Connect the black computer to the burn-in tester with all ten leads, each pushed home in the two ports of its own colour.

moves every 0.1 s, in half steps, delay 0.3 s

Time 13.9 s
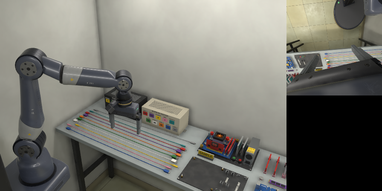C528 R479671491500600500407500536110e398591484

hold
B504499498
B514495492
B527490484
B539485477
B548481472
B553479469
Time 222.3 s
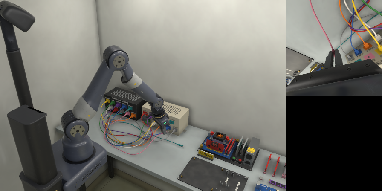C528 R527732572522597513448500586008e468608540

R492500574500462500500
R496504562502464501500
R502510549502466501500
R505512529500478500500
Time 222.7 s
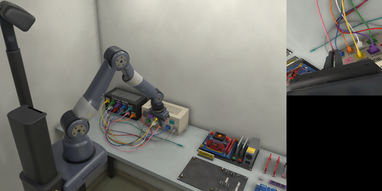C528 R525732587518597518428500570008e468610546

R505510515
R503504507
hold
hold
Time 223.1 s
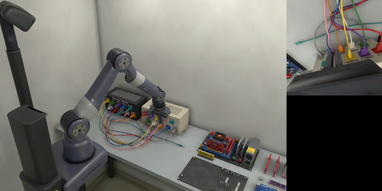C528 R525734596514597521416500554008e471614551

R499500497
hold
hold
hold
R499498497
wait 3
R500498500503500499500
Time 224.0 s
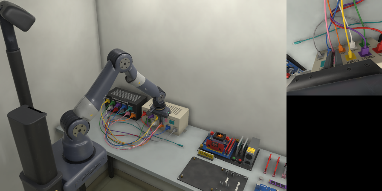C528 R526735596514597521416500554008e471615551

R501498503
R501498506
R503498507
R506500509
R508500510
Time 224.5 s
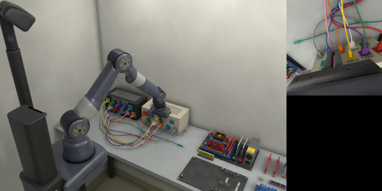C528 R526734597514597522416500554008e471615551

R507498512
R510500514
R510498514
R510498514
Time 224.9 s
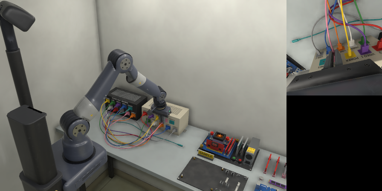C528 R527735599514597522416500554008e472616553

R514500519
R516500520
hold
hold
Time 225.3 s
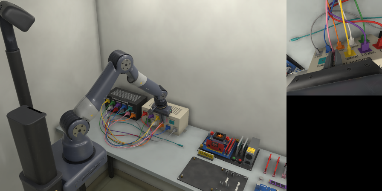C528 R528735601513597521416500554008e473618554

R507498507
R502498501
R499498497
R499498494
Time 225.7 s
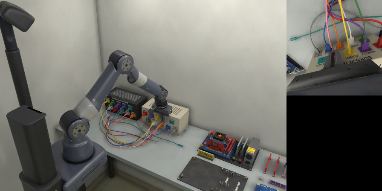C528 R528735601513597521416499554008e473618554

R497498493
hold
hold
R497498493500500500510
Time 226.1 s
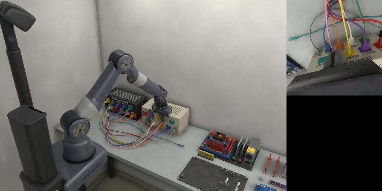C528 R528735601514596522416500554008e472617553

R497498493500500500508
R499498497
hold
R498490496
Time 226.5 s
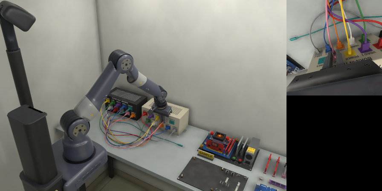C528 R528735600514596522416500554017e472617553

R495476492
R495466485500508500500
R500466478500524500500
R508470474500534500500
R514478468500536500500
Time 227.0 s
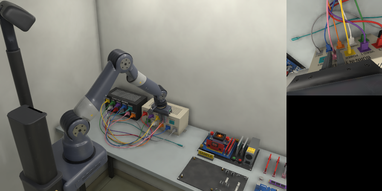C528 R528731599514596522416500555016e470614551

R520488465500536500500
R523496465500536500500
R526498464500536500500
R525498466500536500500
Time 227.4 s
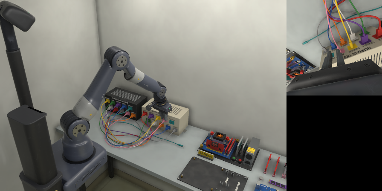C528 R530726594519596519430500571016e468611548

R525498466500536500500
R525500466498536499500
R523502465498536499500
R523502465500536500500
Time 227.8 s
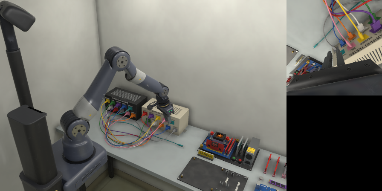C528 R536726586523596512455499589016e470611546

R525504466500538500500
R525508466500536500500
R524514468500536500500
R522518469500536500500
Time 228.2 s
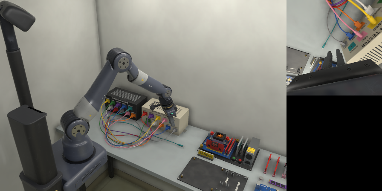C528 R541726578526597505482500598016e472613545

R521522475500536500500
R517528478500536500500
R515532481500536500500
R510536485500536500500
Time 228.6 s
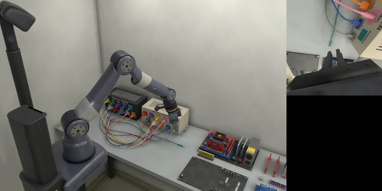C528 R546729572526597499506500600016e476615544

R509538489500536500500
R507536493498536499500
R502524497499528497500
R499510497
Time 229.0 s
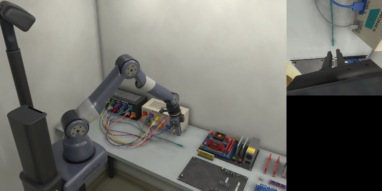C528 R550738568524597491537500593016e482623546

hold
R498498499500500500500
hold
R500512500502502501500
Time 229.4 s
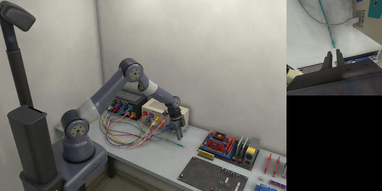C528 R551742568523596487551500586016e484626548

R500536500502508501500
R498546499499508502500
R498536499
R498524499
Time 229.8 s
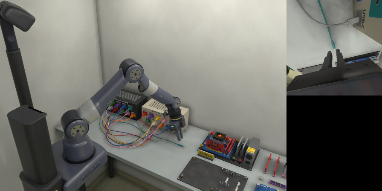C528 R551744568522597487552499585016e485626548

R498520499501500498500
R500516500
R498512499
R498508499
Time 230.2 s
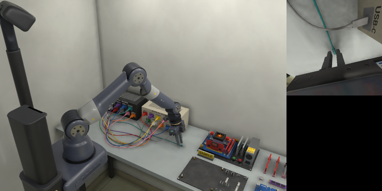C528 R551753568522597486554500584016e488633550

hold
hold
R498502499500500500484
hold
hold
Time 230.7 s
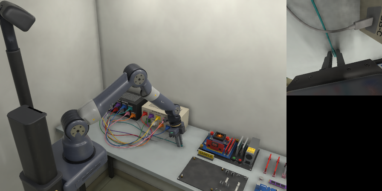C528 R551754568522597486555500584016e489634550

hold
hold
hold
R498488499
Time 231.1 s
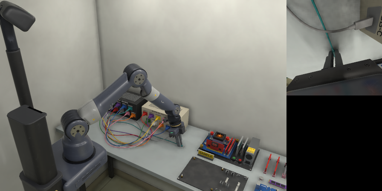C528 R551754568522597486555500584008e489634550

R498474499500498500500
R500466500500484500500
R498464499500470500500
R498464499500464500500
R498464499500462500500
R497466501500462500500
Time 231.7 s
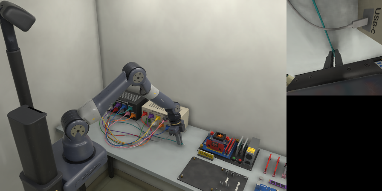C528 R551749568523597488547500588008e486629548

R495464504500462500500
R491466506500464500500
R489468510502464501500
R488470514502462501500
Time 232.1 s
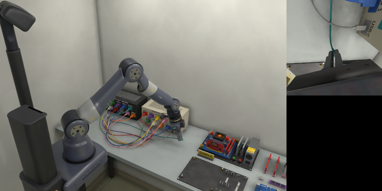C528 R551743568525597494524500597008e484624546

R487472516500462500500
R482478520500464500500
R479484522500464500500
R477488523500462500500
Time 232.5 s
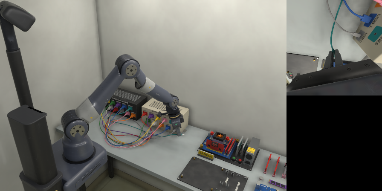C528 R549736570526597502496499600008e480619544

R479492525500462500500
R478496526500462500500
R476498525500462500500
R477498523502462501500
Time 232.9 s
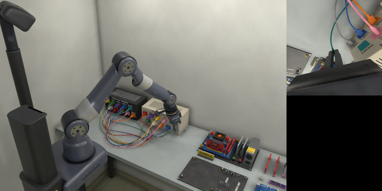C528 R545732575524597508468500595008e477616543

R479498525502464501500
R478500526500464500500
R478502526500462500500
R482506527500462500500
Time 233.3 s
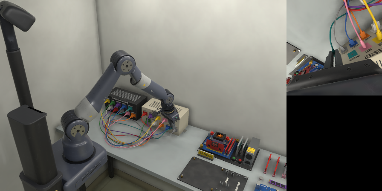C528 R540732581520597516440499580008e475615544

R490510527500466500500
R497512522500480500500
R503510514
R501504506500498500500
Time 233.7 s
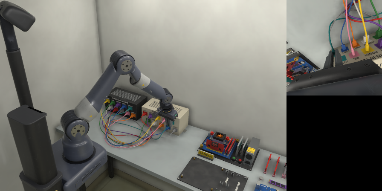C528 R536733587515597521420500560008e475616547

R500500500
hold
hold
R500498500
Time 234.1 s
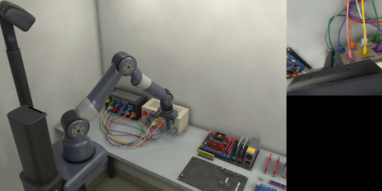C528 R536735590514597522416500554008e476618548

R502498504
R503498507501500498500
R503498507
R505498508
R508498510
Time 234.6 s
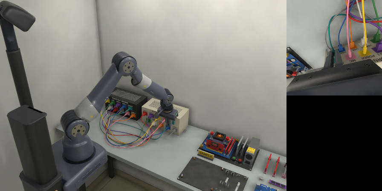C528 R537735591514597522416500554008e477618548

R508498510
R508498513
R512500515
R512498515
